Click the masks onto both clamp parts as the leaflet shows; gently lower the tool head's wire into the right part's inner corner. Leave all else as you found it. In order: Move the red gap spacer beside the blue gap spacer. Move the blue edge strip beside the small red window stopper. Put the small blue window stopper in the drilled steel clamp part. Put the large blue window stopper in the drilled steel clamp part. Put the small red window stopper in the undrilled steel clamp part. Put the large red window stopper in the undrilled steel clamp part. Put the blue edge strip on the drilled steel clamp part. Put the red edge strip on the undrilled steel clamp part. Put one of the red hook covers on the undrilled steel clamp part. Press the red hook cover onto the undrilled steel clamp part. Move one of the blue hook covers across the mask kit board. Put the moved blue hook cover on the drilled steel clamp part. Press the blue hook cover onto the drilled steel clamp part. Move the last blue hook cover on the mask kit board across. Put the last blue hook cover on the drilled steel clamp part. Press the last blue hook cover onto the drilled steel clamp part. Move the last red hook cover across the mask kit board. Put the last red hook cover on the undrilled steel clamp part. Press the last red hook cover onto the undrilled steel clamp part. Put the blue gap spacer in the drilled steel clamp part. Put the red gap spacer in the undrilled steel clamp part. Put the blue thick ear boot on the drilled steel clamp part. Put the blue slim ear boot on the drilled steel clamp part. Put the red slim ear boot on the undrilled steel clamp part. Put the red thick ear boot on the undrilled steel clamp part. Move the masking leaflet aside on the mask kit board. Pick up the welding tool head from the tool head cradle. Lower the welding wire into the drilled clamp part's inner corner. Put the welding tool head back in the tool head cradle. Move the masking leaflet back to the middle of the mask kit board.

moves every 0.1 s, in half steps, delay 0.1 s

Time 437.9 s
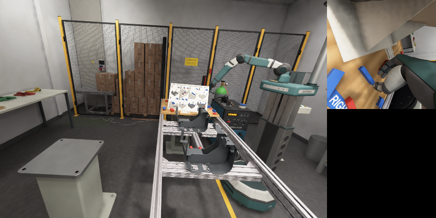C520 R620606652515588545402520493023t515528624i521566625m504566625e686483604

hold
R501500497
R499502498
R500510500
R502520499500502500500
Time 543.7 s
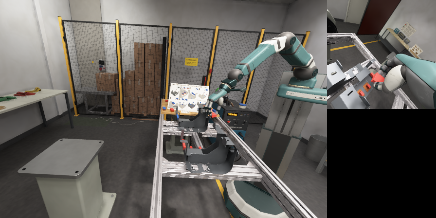C520 R570563433501600494402500478023t514529624i521566625m504567625e670462469

B562497446
B557497452
R502498500 B550498457
B541498464
B530499473
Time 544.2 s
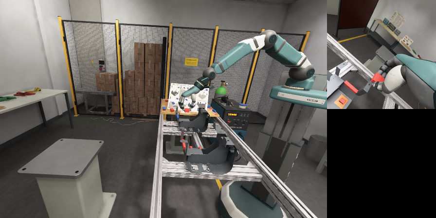C520 R537563447500600494400500497023t515529624i521566625m504567625e641462464

B519499484
R506496499
hold
hold
hold
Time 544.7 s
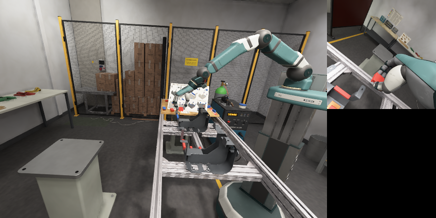C520 R531563450500600494400500500023t515529624i521566625m504567625e633462463

hold
hold
hold
hold
hold
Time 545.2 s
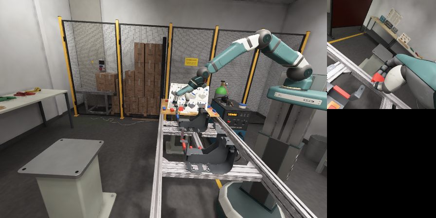C520 R531563451500600494400500501023t515529624i521566625m504567625e633462464

hold
R500522498
R500546498
R498572498
R495586497
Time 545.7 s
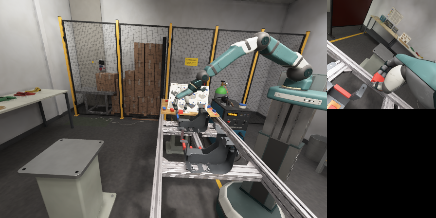C520 R531572451500600494400500501023t515529624i521566625m504567625e631468463

R495584497498502500500
R497568496
R500550498
R500534500
R500516500
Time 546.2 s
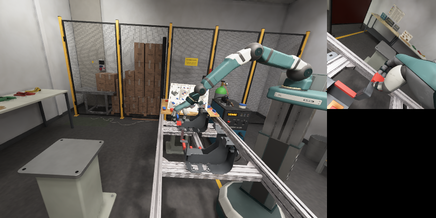C520 R530589450500600493400500501023t515529624i521566625m504567625e626480463

hold
hold
hold
R500500500
R500504500
R500510500
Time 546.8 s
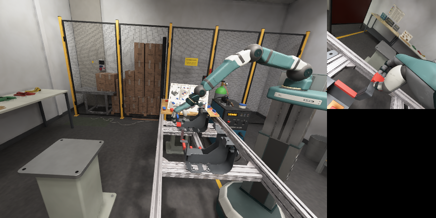C520 R530589450500600493400500501023t515529624i521566625m504567625e626481463

R500512500
R500512500
R500508500502498500500
R500506500
R500506500500500500500
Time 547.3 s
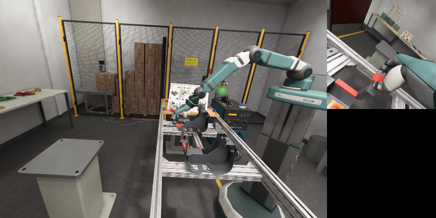C520 R530592450500600493400500501023t515529624i521566625m504567625e626483463

R500506500
R500504500
R500504500t503519494
R500506500
R502506500
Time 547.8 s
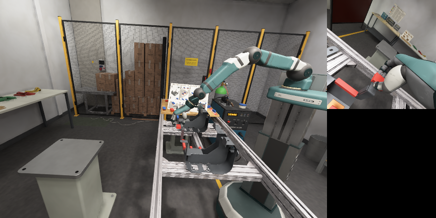C520 R530594450500600493400500501023t516529624i521566625m504567625e625484463

R502506500
R502506500
R502508500
R502510500
R500500500500500500500
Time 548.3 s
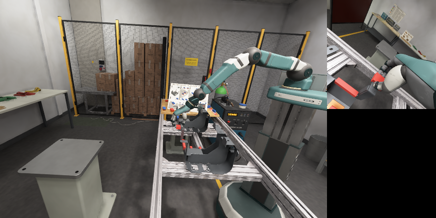C520 R530594450500600493400500501022t516529624i522566625m504566625e625485463

hold
hold
hold
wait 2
R502502500500500498500t502515496i499490497m500494498
Rt501506499i500496499m500498499
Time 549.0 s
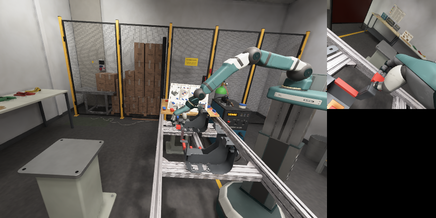C520 R530594450500600493400500501023t516529624i521566625m504567625e625485463

Rt500499500i500501500m500501500
Rt500497500i500503500m500503500
Rt500495500i500505500m500505500
Rt500492500i500507500m500507500
hold
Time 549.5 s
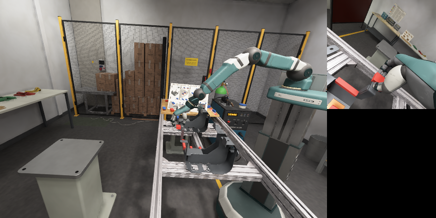C520 R530595450501600493400501501031t516525624i521571625m504571625e625485463

Rt500496500i500502500m500502500
R500496500
R500484500
R496472501
R476478502
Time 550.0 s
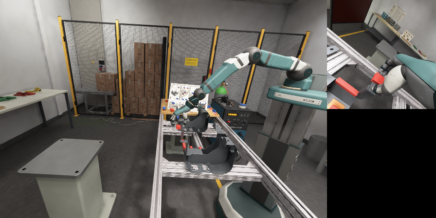C520 R530593450501600493400501501039t516520624i522574625m504574625e625484463

R456492501500502500500
R464504502
R486508500
R500510500
R502514500
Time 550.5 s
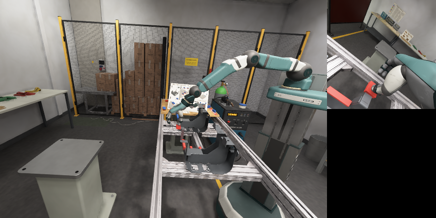C520 R523591450501600493400501501039t516520624i522574625m504574625e624489463

R500518500
R500522500t499499500
R502526500
R502526500
hold
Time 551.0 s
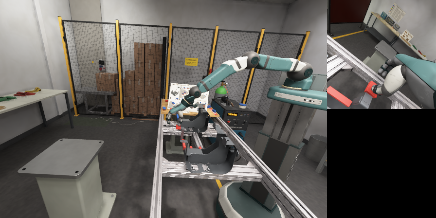C520 R523592450501600493400501502039t515520624i522574625m504574625e624491463

hold
R502512502t500500501
R502498502
R500494500t499499501
R500494500t499498501
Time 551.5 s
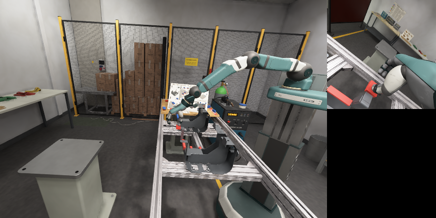C520 R523592450502600493400502502038t516521624i522574625m504574625e624490463

hold
Rt500500499
R500498498t500501499
R504484487500496500500
R510466470502492500500
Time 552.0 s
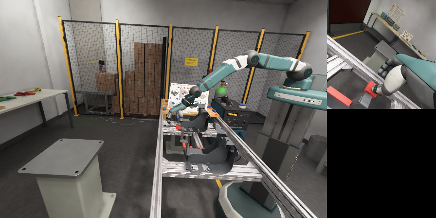C520 R523591450501600493400501501039t515520624i522574625m504574625e625487462

R516462435502486502500
R525472401504478501500
R531480384506474501500
R532480382505474503500
R532482382505474503500
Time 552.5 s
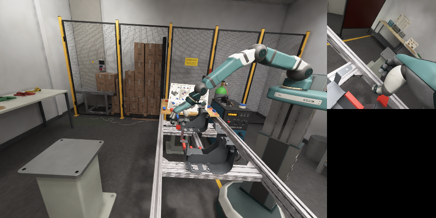C520 R529583428500600497401500484039t515520624i522574625m504574625e628479451

R534482381505472503500
R540484380505472503500
R545484382504474501500
R551482387504474501500
R556480390505474503500
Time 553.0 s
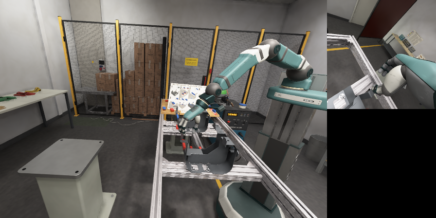C520 R539578397497600501409498460039t515520624i522574625m504574625e634476438

R562482391505474503500
R564484391505474503500
R564482393503474506500
R567484395503474506500
R571482398505474503500
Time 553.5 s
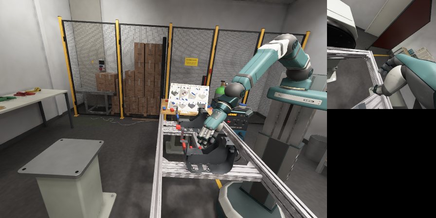C520 R553574372493600504420497440039t515520624i522574625m504574625e640472428

R576482403505474503500
R583482406503474506500
R587482410503474506500
R590482413503474506500
R590484413503474506500
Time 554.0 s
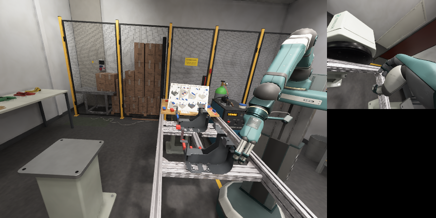C520 R576568344486599505439496421039t515520624i522574625m504574625e652468415

R592484415503474504500
R593482419503474506500
R598482424503474506500
R602482428503472506500
R605482433503474506500
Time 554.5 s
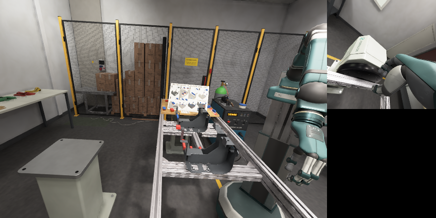C520 R597564324481598504459496409039t515520624i522574625m504574625e661465409

R608482439503474506500
R610484441501474506500
R611484443501474506500
R611482444501474506500
R613482448501474506500
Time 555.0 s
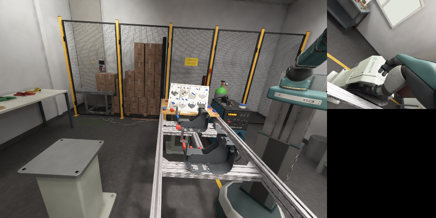C520 R628559306474597500486496401039t515520624i522574625m504574625e677461402

R617482456501474506500
R620482461501474506500
R620482467501474506500
R621484471501474506500
R621484473501474506500
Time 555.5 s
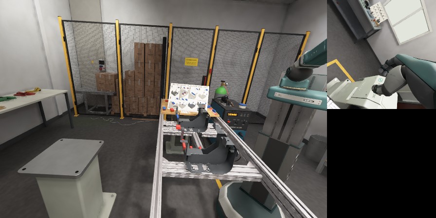C520 R659554295469595494511497401039t515520624i522574625m504574625e690458399

R622482475499474506500
R622482479499474506500
R623482485499474506500
R622482491499474506500
R623482497499474506500
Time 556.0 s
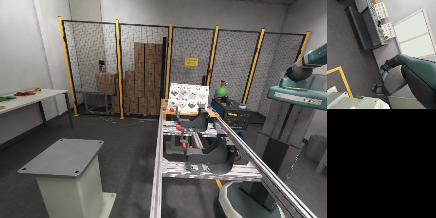C520 R690550289466593485535498406039t515520624i522574625m504574625e703455399

R624482503499474506500
R625484507499474506500
R623484507499474506500
R616484506499474506500
R600486505499478504500
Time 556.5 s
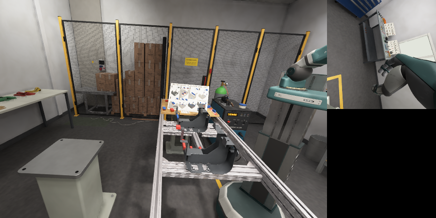C520 R723545289465590475557500418039t515520624i522574625m504574625e716452401

R580488506498484502500
R547494505
R519498503500496500500
hold
R500500500
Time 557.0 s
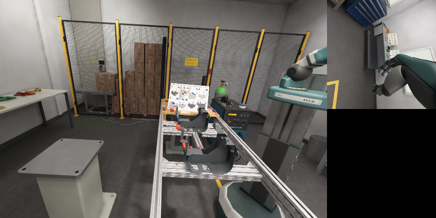C520 R736543290466589471565500424039t515520624i522574625m504574625e720452401

hold
B497500495
B491500487
B485500474
R500498502 B478501460
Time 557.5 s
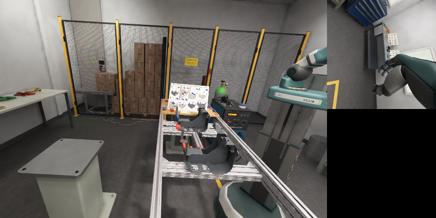C520 R736543290466589471565500424039t515520624i522574625m504574625e721452402

B472502447
R496500501 B467502437
B462503429
B457504422
R501498502 B454505417
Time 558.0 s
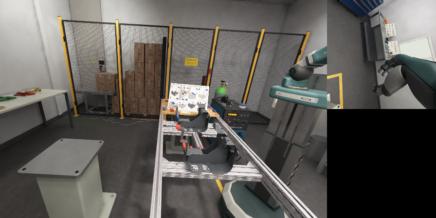C520 R715543300460589478549501413039t515520624i522574625m504574625e722452414

B451506415
B450506415
R498500501500500500500 B448506415
R500500500 B448506417
R500500500 B449506420
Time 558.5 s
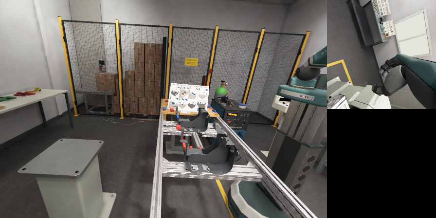C520 R685543322456589492520500402039t515520624i522574625m504574625e726452429

B451506425
B454505431
B458504438
R501500498 B462504444
B467504451
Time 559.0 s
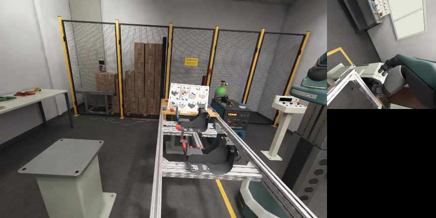C520 R666543349455589504492500400039t515520624i522574625m504574625e734452440

B473503461
B479503472
R500500500 B486502481
R500500500 B492502490
R498500499 B498502495
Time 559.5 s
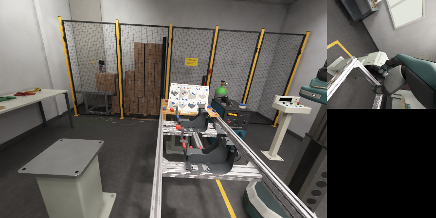C520 R661543362456589509480500402039t515520624i522574625m504574625e739452443

B502502493
B506502485
R499500502 B508502476
R498500504 B511502467
B513501460
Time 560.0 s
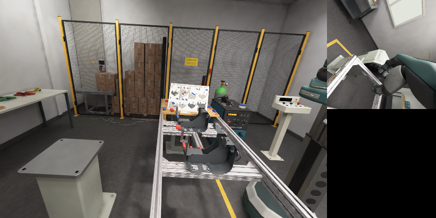C520 R655543368456589511476500403039t515520624i522574625m504574625e734452447

B516501453
R499500502 B518501447
R499500502 B521501440
B523500432
R499500502 B525499424
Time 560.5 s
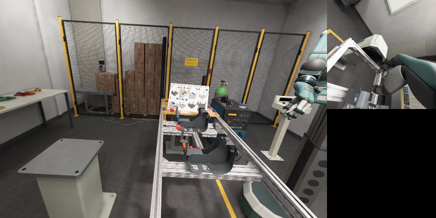C520 R632543391458589517464501407039t515520624i522574625m504574625e722452458

R499500504 B526499418
B528498414
R502498502 B530498410
B532497407
B533497405
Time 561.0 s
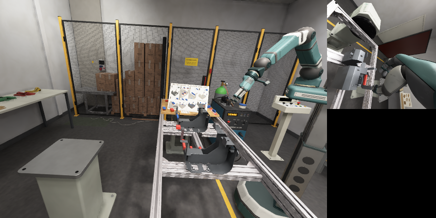C520 R597543449465589528439501421039t515520624i522574625m504574625e701452492

B534496404
B535496403
B535496404
R500500502 B535496406
B535495407
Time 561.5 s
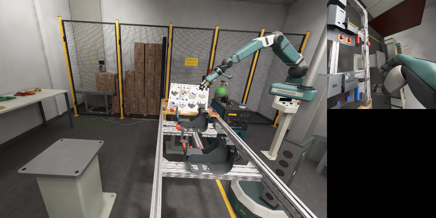C520 R578543525475589538417501445039t515520624i522574625m504574625e690452531

B534495408
B534495412
B533496418
B532496422
B530496425
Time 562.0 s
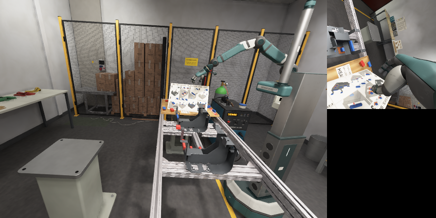C520 R585543602489589544403501474039t515520624i522574625m504574625e693452572

R502498499 B529496430
B527497436
B525497441
B523497445
B520497451
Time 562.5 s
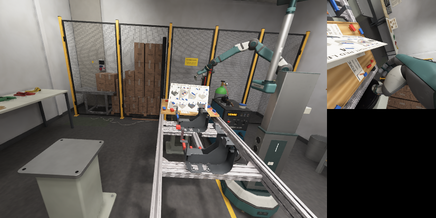C520 R608543659500589545400501500039t515520624i522574625m504574625e704452602

B518497457
R500498497 B516498463
B513498469
B510498474
B508498479
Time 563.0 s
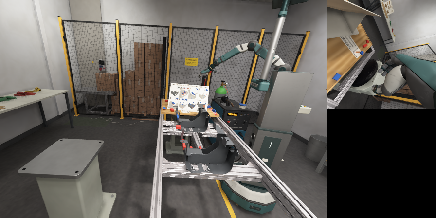C520 R627543689507589544401500514039t515520624i522574625m504574625e713452617

R501500498 B505498487
R499500497 B502498494
hold
hold
hold
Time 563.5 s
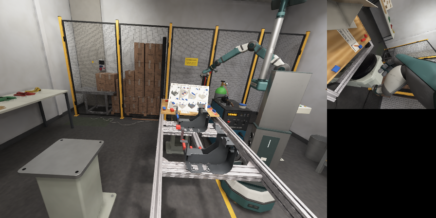C520 R631543694508589544401500517039t515520624i522574625m504574625e715452619

hold
hold
hold
hold
B500500500 E503500
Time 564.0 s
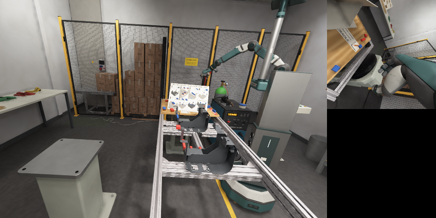C520 R632543695508589544402500518039t515520624i522574625m504574625e715452619

E517501
E540502
E567504
E595506
E620508
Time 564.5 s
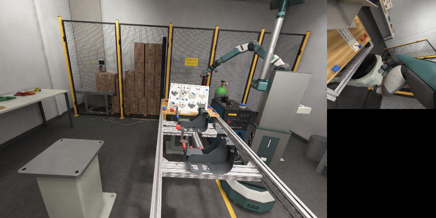C520 R632543695508589544402500518039t515520624i522574625m504574625e715452619

E642510
E658511
E668511
E672511
E671511
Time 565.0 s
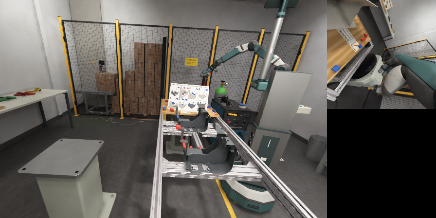C520 R632543695508589544402500518039t515520624i522574625m504574625e715452619

E662511
E649510
E629508
E605507
E578505
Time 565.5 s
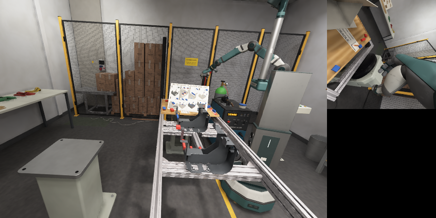C520 R632543695508589544402500518039t515520624i522574625m504574625e715452619

E548503
hold
hold
hold
hold
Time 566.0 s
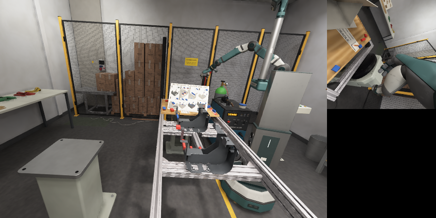C520 R632543695508589544402500518039t515520624i522574625m504574625e715452619

hold
hold
R496524498t500496500i500504500m500504500
R492552496500498500500t500495500
R487580492m500504500
R483596489500498500500
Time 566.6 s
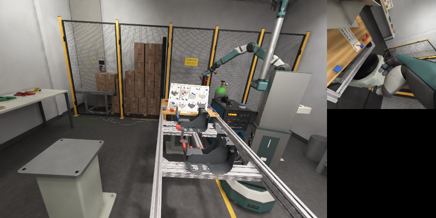C520 R631550694508589544401501517046t515517624i522577625m504577625e713455620

R483604489500498500500
R483606489501498502500
R482606488501496502500
R482608488
R482608488
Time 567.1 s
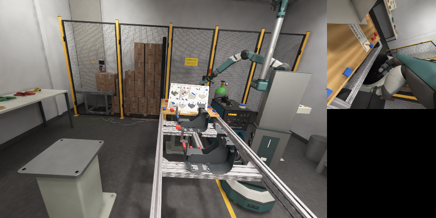C520 R626582691507590544401501514048t515515624i522578625m504579625e704477625

R482604488500498500500
R485592488501496502500
R489576491
R490554492
R494536494
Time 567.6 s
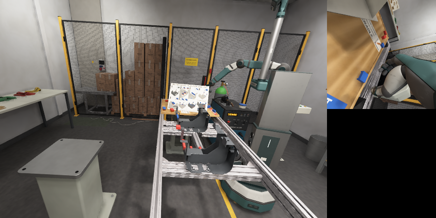C520 R622604689506590544401500513048t515515624i522578625m504579625e700494626

R496518498
hold
hold
hold
hold
R500508500502498499500
